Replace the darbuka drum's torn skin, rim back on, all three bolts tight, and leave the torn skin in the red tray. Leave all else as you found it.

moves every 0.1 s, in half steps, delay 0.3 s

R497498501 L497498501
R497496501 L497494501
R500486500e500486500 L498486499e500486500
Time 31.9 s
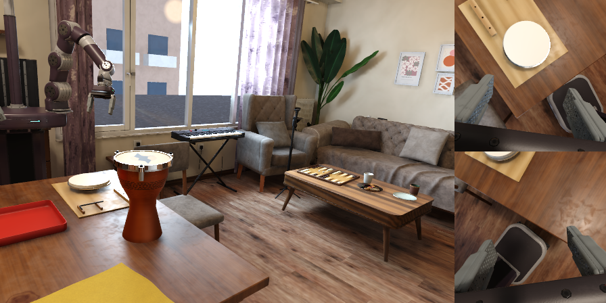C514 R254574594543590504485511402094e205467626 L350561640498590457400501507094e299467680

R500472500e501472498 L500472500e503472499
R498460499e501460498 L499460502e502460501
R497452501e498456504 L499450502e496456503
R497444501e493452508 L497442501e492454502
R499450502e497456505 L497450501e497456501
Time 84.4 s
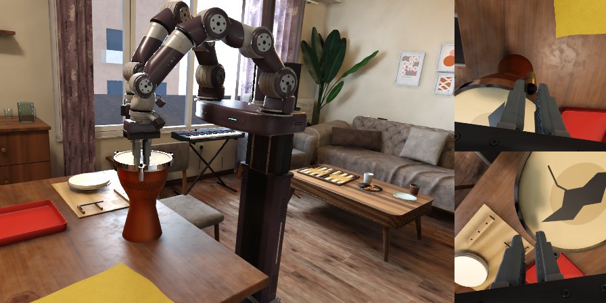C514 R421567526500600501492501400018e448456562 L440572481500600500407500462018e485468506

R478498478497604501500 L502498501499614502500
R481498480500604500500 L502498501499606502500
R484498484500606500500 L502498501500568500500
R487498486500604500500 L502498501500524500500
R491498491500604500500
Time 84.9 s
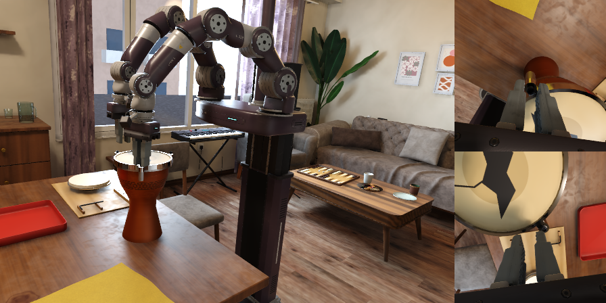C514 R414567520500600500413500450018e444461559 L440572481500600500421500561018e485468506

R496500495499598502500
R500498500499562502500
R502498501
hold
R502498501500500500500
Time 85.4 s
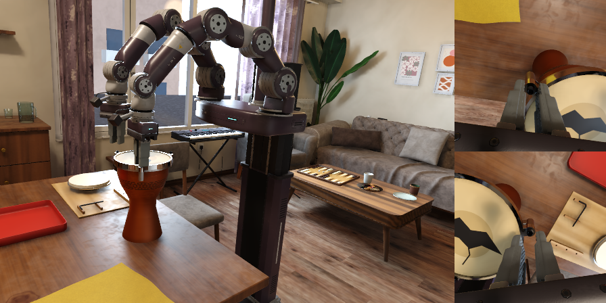C514 R411567517500600501407500538018e443463558 L440572481500600500434500575018e485468506

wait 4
L504498502
hold
hold
hold
R502508501
R504518502
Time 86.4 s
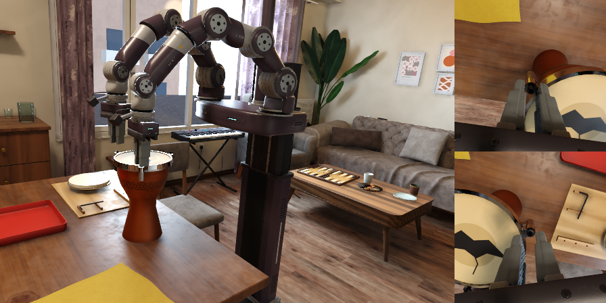C514 R411567517500600501409500542018e443463558 L440572481500600500434500575018e486468506

R504526502497500501500
R504530502
R501524503
R501512503
R502504501
hold
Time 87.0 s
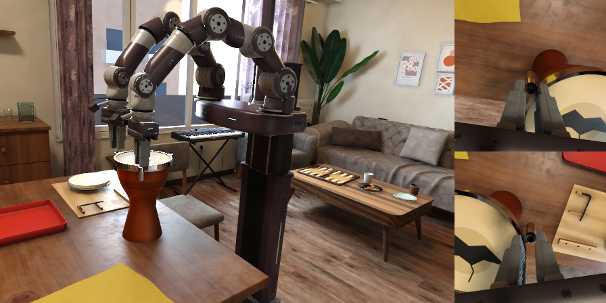C514 R411573517500600500409500542018e442466556 L440572481500600500434500575018e485468506

hold
R502498501500500500482 L502500501500500500482
hold
hold
hold
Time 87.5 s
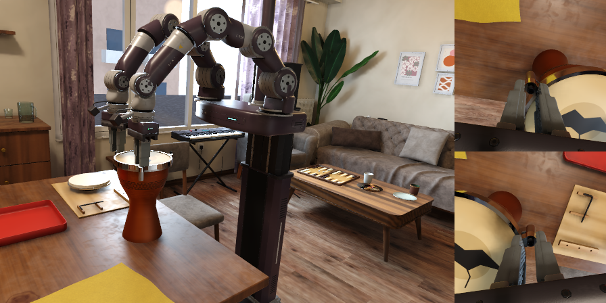C514 R411574517500600500409500542015e442467556 L440572481500600500434500575015e485468506

R502498501500494500500 L503498499500492500500
R502498501500454500500 L503498499500454500500
R502498501500412500500 L503498499500412500500
R502498501499390502500 L503498499500390500500
R501498503499388502500 L503498499501386498500
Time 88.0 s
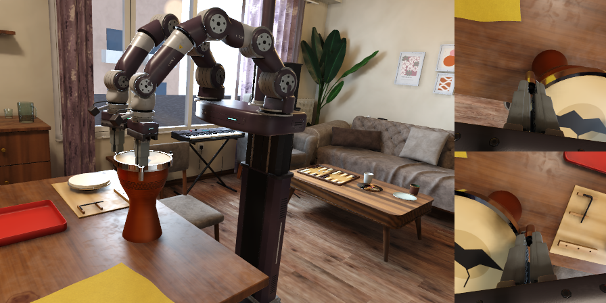C514 R411574517500600500404500529009e442467556 L440572481500600500425500566009e485468506

R501498503501388503500 L503498499501386498500
R501498503502386501500 L504498500499386497500
R501498503502386501500 L505498498499386497500
R501498503501386503500 L505498498501384498500
R501498503501386503500 L504498500501384498500
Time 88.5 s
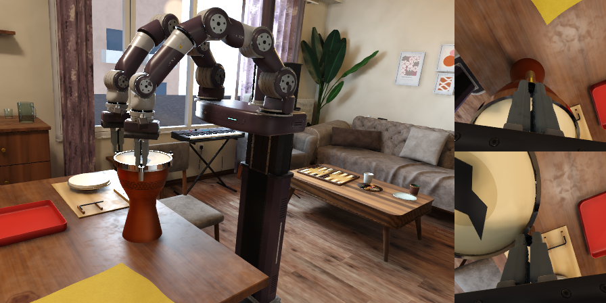C514 R411574517501600500425500434009e442467556 L440572481500600500405500470009e485468506

R501498503499386502500 L506498501499386497500
R501498503500386500500 L506498501501386498500
R501498503502386501500 L506498501501386498500
R501498503501386503500 L506498501502384496500
R501498503501386503500 L505498503502384496500
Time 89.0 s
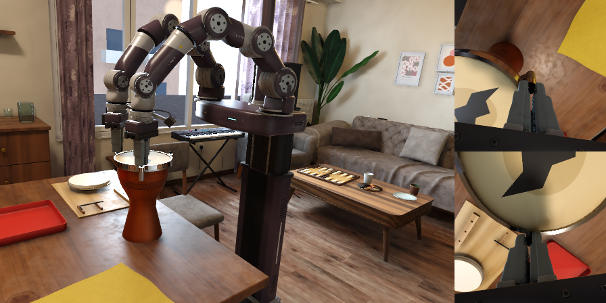C514 R411574517501600500520500402009e442467556 L440572481499600500478500403009e486467506

R501498503501388503500 L504498502501386498500
R501498503501386503500 L504498502501384498500
R501498503500386500500 L503498504502386501500
R501498503500388500500 L503498504500388500500
R503498504501388503500 L503498504501388498500
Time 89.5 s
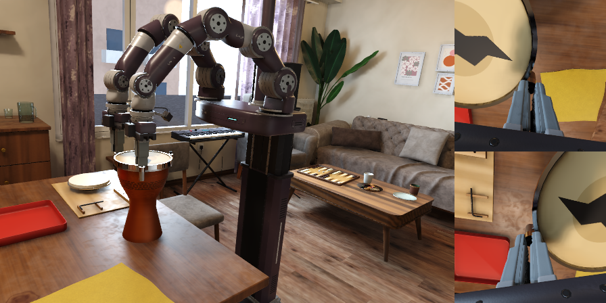C514 R411574517500600500595500469009e442467556 L440572480500600500574499433009e485468506

R501498503501386503500 L503498504503386499500
R503498504500386500500 L503498504502386501500
R504498502500386500500 L503498504500386500500
R504498502499386502500 L500498504500386500500
R504498502499388502500 L500498504500386500500
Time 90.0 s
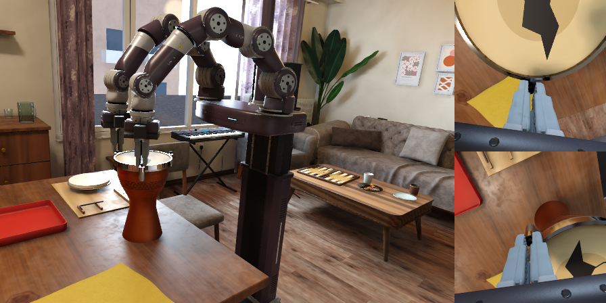C514 R411574517500600500575500566009e442467556 L441572480500600500596500529009e486467506

R504498502500388500500 L501498503501386498500
R504498502500386500500 L501498503501388498500
R504498502500384500500 L501498503500386500500
R504498502499396502500 L501498503500396500500
R504498502500434500500 L500498500500434500500
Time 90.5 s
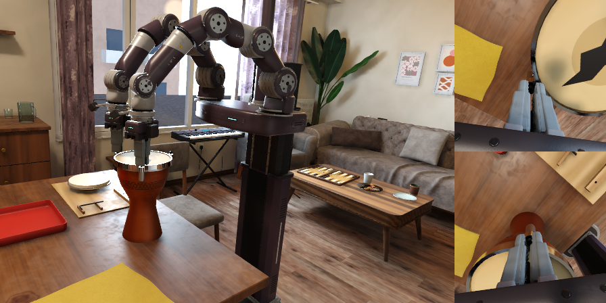C514 R411574517500600500480500598009e442467556 L441572481501600500522500598009e485468506

R504498502500474500500 L500498500500474500500
R502498501
hold
R502498501500508500510 L502498501499508502510
R502498501500546500509 L502498501499546502509
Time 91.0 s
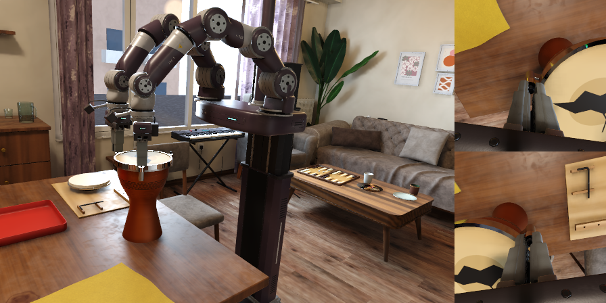C514 R411574517500600500435500576009e442467556 L441572481501600500472500596009e485468506

R502498501498588499500 L502498501499588502500
R502498501498610499500 L502500501499610502500
R501498503500614500500 L502500501500614500500
R501498503501614498500 L504498502500614500500
R502498501501614498500 L502498501500612500500
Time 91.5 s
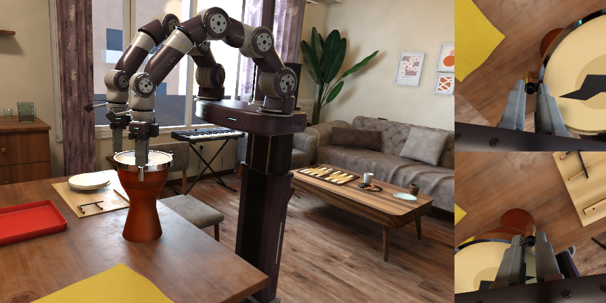C514 R411574517500600499483500599018e442467557 L440572481500600500525500597018e485467506

R502498501500614500500 L502498501499614502500
R502498501500612500500 L501498503501614503500
R502498501498614499500 L502498501500614500500
R502498501498612499500 L502498501500612500500
R504498502500612500500 L502498501500612500500
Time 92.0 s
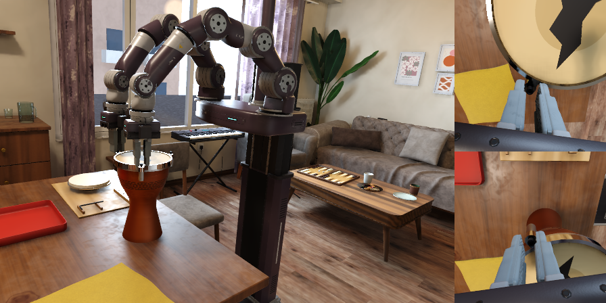C514 R411574517500600500577500564018e442467556 L440572481500600500596500526018e486467506

R502498501501614498500 L502498501499614502500
R502498501501614498500 L502498501499614502500
R501498503498614499500 L502498501499614502500
R502498501498614499500 L504498502500614500500
R502498501500612500500 L504498502500612500500
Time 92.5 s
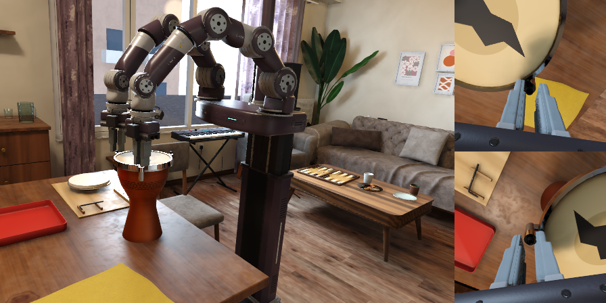C514 R411574517500600501594500466018e442467556 L440572481500600500572500431018e486468506

R502498501500614500500 L502498501499614502500
R504498502498614499500 L502498501499614502500
R504498502498614499500 L502498501499614502500
R501498503501614498500 L501498503499612502500
R502498501501612498500 L501498503497612501500
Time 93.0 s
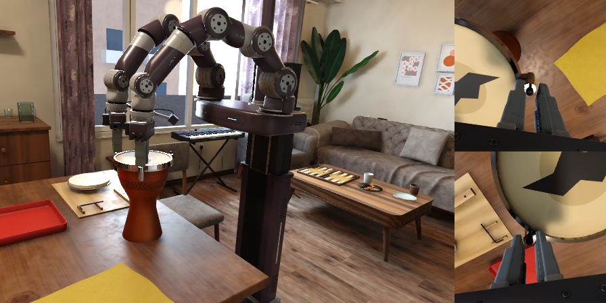C514 R411574517500600500517500402018e442467556 L441572481500600500476500403018e486468506

R502498501498612499500 L502498501497614501500
R502498501497612501500 L502498501499614502500
R501498503500612500500 L502498501499612502500
R502498501500614500500 L502498501499612502500
R502498501500614500500 L502498501500612500500
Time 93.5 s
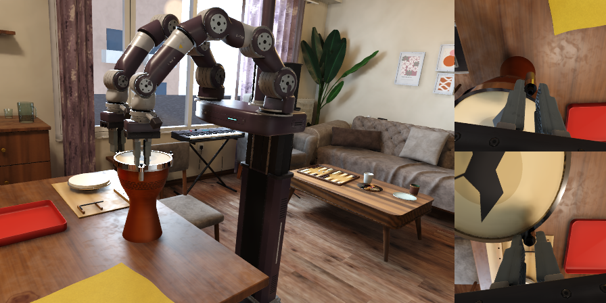C514 R411574517500600500424500435018e442467557 L440572481500600500404500472018e486468506

R502498501500614500500 L502500501500614500500
R502498501498606499500 L502500501499606502500
R502498501498566499500 L504498502499568502500
R501498503500524500483 L504498502500524500483
R501498503502500501500 L501498503500500500500
